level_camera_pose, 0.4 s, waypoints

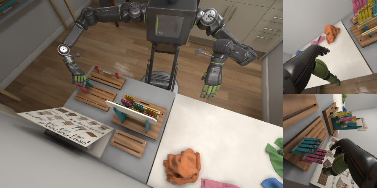R -455 742 478, -25 76 -60, 93 1 -37, 45, tips 15 6 124, 15 88 125, 7 43 74, -10 40 66, -22 39 59. L 323 640 375, 0 100 0, 21 0 98, 96, tips 15 12 123, 21 -106 124, 4 -106 125, -13 -107 122, -28 -104 102. Base. Camera 876, -3 88 47, 100 3 0
R386685369475576440593501463045t500500500i500500500m500500500r500500500l500500500 L581660344500600500521500598096t500500500i500500500m500500500r500500500l500500500 B500500500

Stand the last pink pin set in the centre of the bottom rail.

R386692369476577441593500462045m500500499
